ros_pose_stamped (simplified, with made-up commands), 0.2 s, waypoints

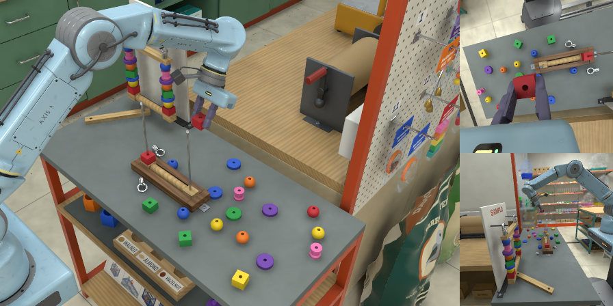R 584 -74 268, -50 0 -87, 0 100 0, 29. Camera -66 -765 963, 57 51 -65, 68 -73 2
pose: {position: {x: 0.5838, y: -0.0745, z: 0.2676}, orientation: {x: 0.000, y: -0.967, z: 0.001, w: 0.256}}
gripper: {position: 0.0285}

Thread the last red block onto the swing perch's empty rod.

pose: {position: {x: 0.5708, y: -0.0601, z: 0.2656}, orientation: {x: 0.000, y: -0.967, z: 0.001, w: 0.256}}
gripper: {position: 0.0000}
